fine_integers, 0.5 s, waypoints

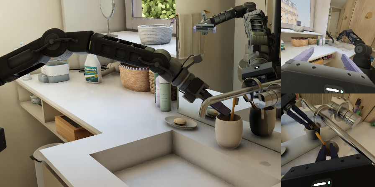R 150 -1006 113, 3 -78 -63, -92 -27 29, 16. L 384 57 238, 2 -100 -7, -100 -1 -7, 110. Camera -971 -989 490, 94 21 -27, 21 -98 -4
15026,-100615,11294,19585,-12680,6402,1552,38375,5679,23790,12396,-13054,12362,11000

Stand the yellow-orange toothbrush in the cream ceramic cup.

16809,-95739,17802,19283,-13020,6613,5951,38427,5716,23764,12384,-13050,12372,11000
